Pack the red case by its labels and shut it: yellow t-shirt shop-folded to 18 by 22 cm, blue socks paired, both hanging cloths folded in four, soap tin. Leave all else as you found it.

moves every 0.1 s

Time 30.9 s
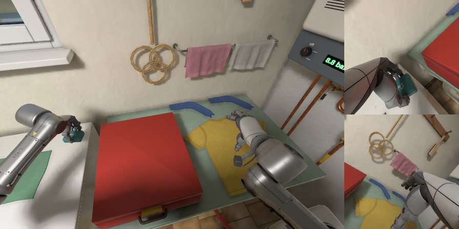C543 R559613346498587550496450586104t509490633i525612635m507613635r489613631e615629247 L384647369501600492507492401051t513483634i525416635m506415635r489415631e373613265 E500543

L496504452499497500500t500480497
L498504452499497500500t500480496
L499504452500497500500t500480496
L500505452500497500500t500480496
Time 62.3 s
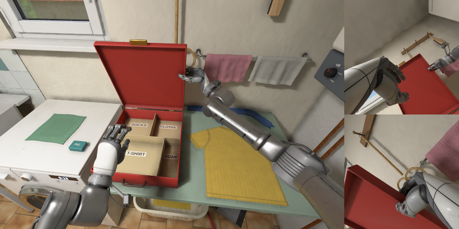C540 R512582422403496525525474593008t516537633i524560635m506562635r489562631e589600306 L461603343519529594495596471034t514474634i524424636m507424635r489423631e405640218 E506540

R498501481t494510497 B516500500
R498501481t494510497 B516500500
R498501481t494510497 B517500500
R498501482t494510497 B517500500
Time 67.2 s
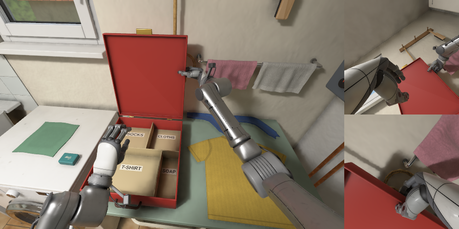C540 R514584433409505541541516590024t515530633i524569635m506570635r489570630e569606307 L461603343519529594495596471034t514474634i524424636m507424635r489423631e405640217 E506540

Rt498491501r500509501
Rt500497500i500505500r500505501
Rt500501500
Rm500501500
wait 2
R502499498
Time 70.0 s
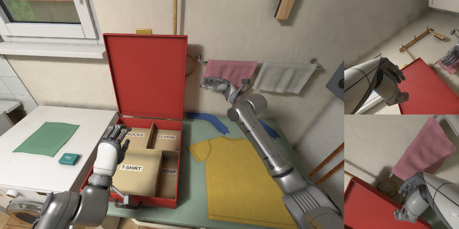C540 R539588409408504539540513591046t514520634i525581635m506582635r489582631e595618287 L461604343519529594495596471034t514474634i524424636m507424635r489423631e405640217 E506540

hold
L503497499501501500500
L506494500503503499500
L510491501505506498500e498502511
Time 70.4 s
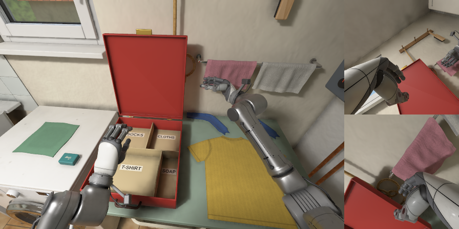C540 R539588410408504539540513591046t514520634i525581635m506582635r489582631e595618287 L462602343521527594495596473034t514474634i524424636m507424635r489423631e405640218 E506540

L515488501507508497500e496502515
L521485500509511497500e496502518
L527483498510514497500e497502521
L532483496510517498500e497502524
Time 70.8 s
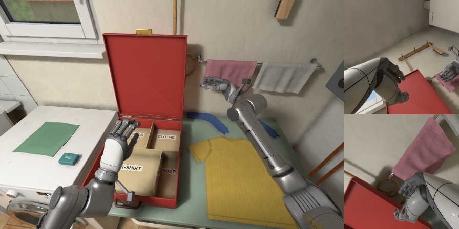C540 R539587410408504539540513591046t514520634i525581635m506582635r489582631e595618287 L471596344536515592496599486034t514474634i524424636m507424635r489423631e404641225 E506540

L536484493509521499500e496501528
L540488490508524501500e495500531
L543492487507527503500e495499533
L545499484504530507500e496498536
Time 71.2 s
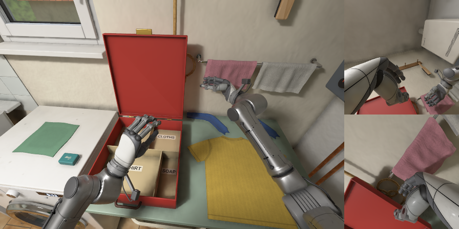C540 R539588409408504539540513591046t514520634i525581635m506582635r489582631e595618287 L490591339565505576493600500034t514474634i524424636m507424635r489423631e403641237 E506540

L545507482500531511500e496497538
L543516481497530516500e495495540
L539525483493528520500e496492542
L532534487489525525500e497490543
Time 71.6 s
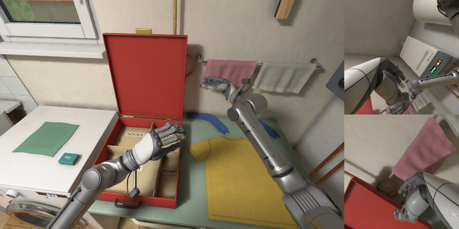C540 R539587409408504540540513591046t514520634i525581635m506582635r489582631e595618287 L509598330588524540472596504034t514474634i524424636m507424635r489423631e401639252 E506540

L523540493486520530500e497489544
L513543501483513533500e498487544
L503544509481504535500e498485543
L494541517481496536500e499483541
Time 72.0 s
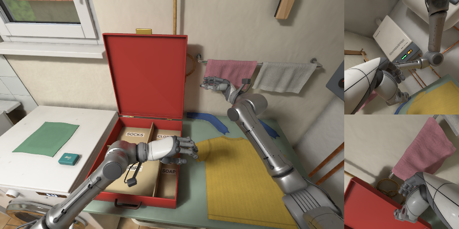C540 R539587409408504540540513591046t514520634i525581635m506582635r489582631e595618287 L515619329572569512431572493034t514474634i524424636m507424635r489423631e401634270 E506540

L487535522482488534500e501483539
L483529525483481531500e503483536
L481522525484475528500e505484534
L481516525487470524500e506484532
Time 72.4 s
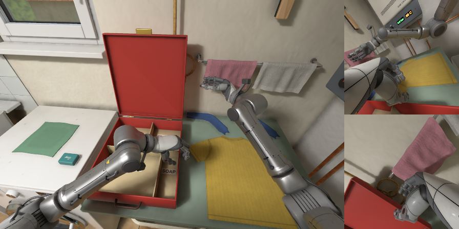C540 R539587409408504540540513591046t514520634i525581635m506582635r489582631e595618287 L507634340530595502414528458034t514474634i524424636m507424635r489423631e402627285 E506540

L482510524491468519500e507484529
L482504523494466515500e508485526
L481498523498466512500e508485524
L482493523502466509500e507485523
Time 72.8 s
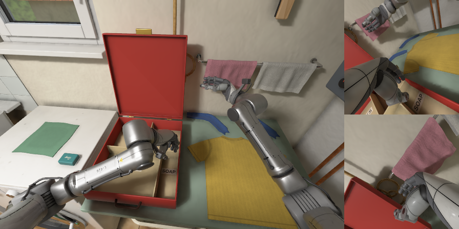C540 R539588409408504539540513591046t514520634i525581635m506582635r489582631e595618286 L497637350506600501441504420034t514474634i524424636m507424635r489423631e404621296 E506540

L483489522505468506500e507486521
L484486519508470503500e506487518
L486485517509473501500e505488516
L488485514509477499500e505489514
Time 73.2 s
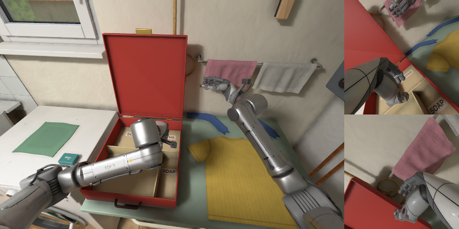C540 R539588409408504539540513591046t514520634i525581635m506582635r489582631e595619286 L490631360499599512482511402034t514474634i524424636m507424635r489423631e407615304 E506540

L490485511509480498500e505491512
L491486508508484498500e504492510
L493489506507488499500e503494507
L495491504505492499500e503495505
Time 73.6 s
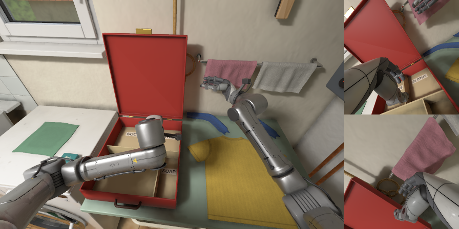C540 R539587409408504539540513591046t514520634i525581635m506582635r489582631e595618286 L486625365497597523507523403034t514474634i524424636m507424635r489423631e408612307 E506540

L498495501503496499500e502497503
L499498500501498500500
hold
hold
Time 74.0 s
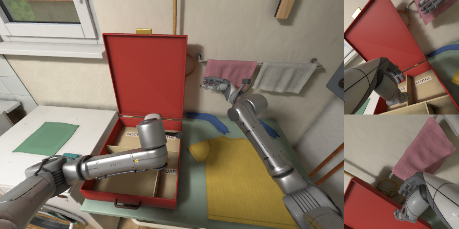C540 R539587409408504539540513591046t514520634i525581635m506582635r489582631e595618286 L485624366497597525512526404034t514474634i524424636m507424635r489423631e409611308 E506540

hold
R499500497500499499500
R496506493501499495500e499502498
R492516485502498488500e496509492
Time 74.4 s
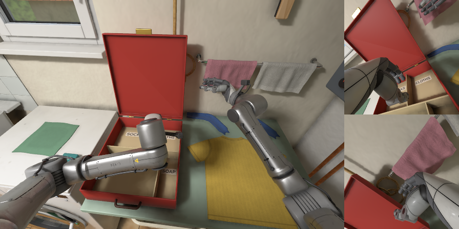C540 R538590407408509539539510591046t514520634i525581635m506582635r489582631e595619286 L485624366497597525511526404034t514474634i524424636m507424635r489423631e408611308 E506540

R487528474503496481500e495515485
R483538463505493474500e495519478 L500499498
R482545453507491468500e493523472
R484549445508489463500e492525467
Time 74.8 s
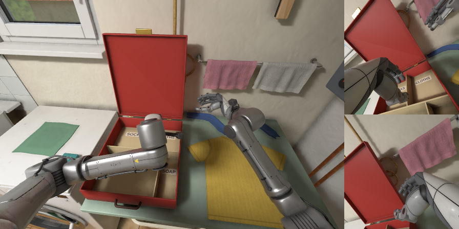C540 R532609390415543532530488595046t514520634i525581635m506582635r489582631e592628276 L485624366497597525511526404034t514474634i524424636m507424635r489423631e409611308 E506540

R487550439508487460500e491526462
R492547434508485459500e490524459
R498541432508483460500e488523457
R504534433507483462500e488519457
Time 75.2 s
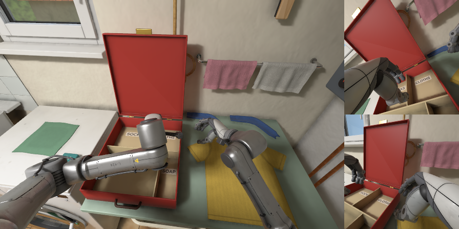C540 R531629363448581525496468595046t514520634i525581635m506582635r489582631e587639257 L485624366497597525511525404034t514474634i524424636m507424635r489423631e409611308 E506540

R508528437506484465500e488516459
R511521444504485470500e489512464
R512514452503486475500e490509470
R511509462502489480500e492505477
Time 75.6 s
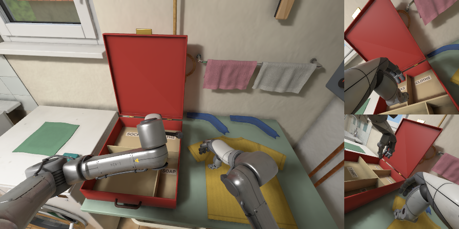C540 R537638341480595524464470588046t514520634i525581635m506582635r489582631e582645240 L485624366497597525511526404034t514474634i524424636m507424635r489423631e409611309 E506540

R508506474501493486500e495503485
R504503486500496493500e498501494
R502501494499498497500e500500501
hold
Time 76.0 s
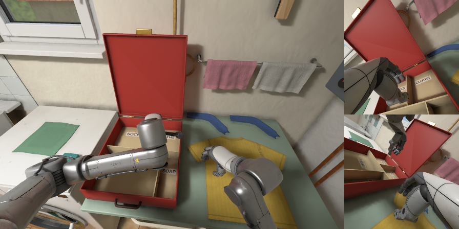C540 R539639335489597523457474586046t514520634i525581635m506582635r489582631e580646235 L485624367497597525511526404034t514474634i524424636m507424635r489423631e409611309 E506540

hold
hold
hold
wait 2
R499499500
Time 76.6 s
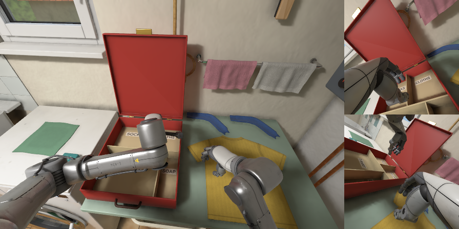C540 R539639335489597523457474586046t514520634i525581635m506582635r489582631e580646235 L485624366497597525511526404034t514474634i524424636m507424635r489423631e409611309 E506540

hold
hold
hold
B501500496
B502499486
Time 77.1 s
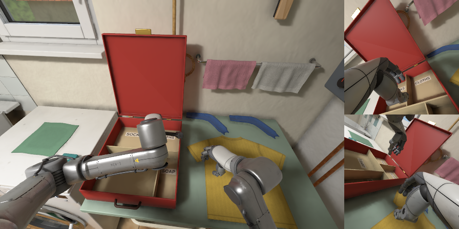C540 R538639336489597523457474586046t514520634i525581635m506582635r489582631e580646236 L485624367497597525511526404034t514474634i524424636m507424635r489423631e408611308 E506540

B504497473
B506495461
B508494450
B509494440
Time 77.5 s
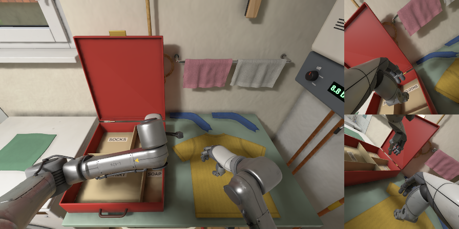C540 R538639336489597523457474586046t514520634i525581635m506582635r489582631e579646237 L485624367497597525511526404034t514474634i524424636m507424635r489423631e406611306 E506540

B509493432
B510492427
B511492424
B511492423
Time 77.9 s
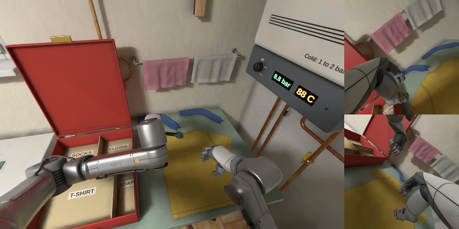C540 R538639335489597523457474586046t514520634i525581635m506582635r489582631e579646238 L485624366497597525511526404034t514474634i524424636m507424635r489423631e406611305 E506540

B511492424
B511492429
R500499498 B510493434
B508494442
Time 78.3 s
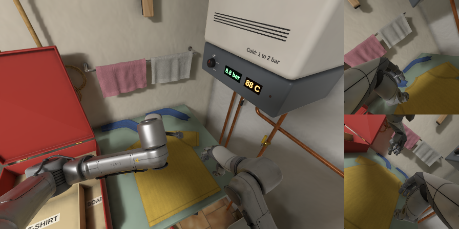C540 R538639335488597523457474586046t514520634i525581635m506582635r489582631e579646237 L485624366497597525511525404034t514474634i524424636m507424635r489423631e406611306 E506540

B507495452
B505496463
B503497476
B502499489
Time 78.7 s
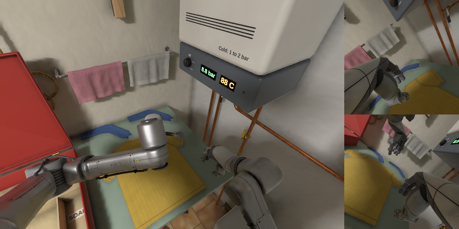C540 R538639335488597523457474586046t514520634i525581635m506582635r489582631e579646235 L485624366497597525511526404034t514474634i524424636m507424635r489423631e408611308 E506540

hold
hold
hold
hold
